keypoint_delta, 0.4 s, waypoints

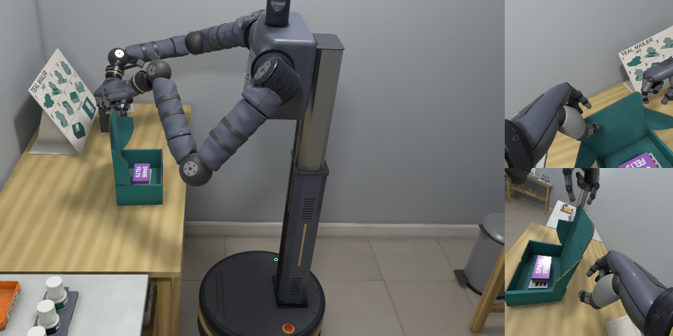R -430 882 1653, 16 94 -31, -34 -24 -91, 19, tips 15 23 124, 15 70 126, 6 43 74, -10 40 66, -21 39 59. L -380 760 1470, -25 94 23, 97 24 8, 19, tips 15 -23 124, 15 -70 125, 6 -44 74, -10 -40 66, -21 -39 60. Base. Camera 1880, 4 54 84, 100 -7 0

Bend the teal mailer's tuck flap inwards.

R500500499499499497502501505t500500500i500500500m500500501r500500501l499500501 L499499508501501500492499496t500500500i500499500m500500500r500500500l500500500 B500500500
